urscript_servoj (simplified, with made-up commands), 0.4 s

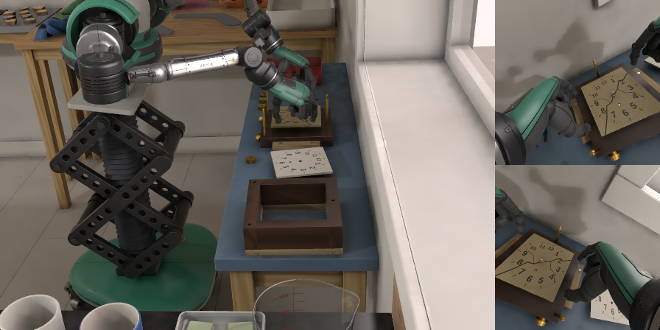R joints 91 80 -85 112 76 -50 41, 533 -297 927, 1 24 -97, 100 0 1, 47, tips 15 4 123, 15 89 124, 7 44 74, -10 40 66, -21 39 59. L joints 108 10 -103 92 60 -63 97, 534 -131 925, 0 -24 -97, -100 1 0, 47, tips 15 -4 123, 15 -89 124, 6 -44 74, -10 -41 66, -21 -38 59. Torso joints 218. Base. Camera 563 -1713 1552, -10 88 -47, 99 8 -7
right: servoj([1.5872, 1.4023, -1.4840, 1.9520, 1.3274, -0.8672, 0.7141])
right: rq_move(129)
right: set_thumb([0.015, 0.004, 0.123])
right: set_index([0.015, 0.089, 0.124])
right: set_middle([0.007, 0.044, 0.074])
right: set_ring([-0.010, 0.040, 0.066])
right: set_little([-0.021, 0.039, 0.059])
left: servoj([1.8819, 0.1735, -1.8004, 1.6013, 1.0474, -1.1012, 1.6942])
left: rq_move(130)
left: set_thumb([0.015, -0.004, 0.123])
left: set_index([0.015, -0.089, 0.124])
left: set_middle([0.006, -0.044, 0.074])
left: set_ring([-0.010, -0.041, 0.066])
left: set_little([-0.021, -0.038, 0.059])
set_torso([0.218])
set_base([0.000, 0.000, 0.0000])

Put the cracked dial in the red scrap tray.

right: servoj([1.5354, 1.3865, -1.5083, 1.9498, 1.2610, -0.8064, 0.7565])
right: set_middle([0.007, 0.044, 0.073])
right: set_ring([-0.010, 0.041, 0.065])
left: servoj([1.8347, 0.1510, -1.8295, 1.5798, 0.9902, -1.0758, 1.7279])
left: set_thumb([0.015, -0.005, 0.123])
left: set_little([-0.020, -0.039, 0.059])
set_base([0.000, 0.000, 0.0003])
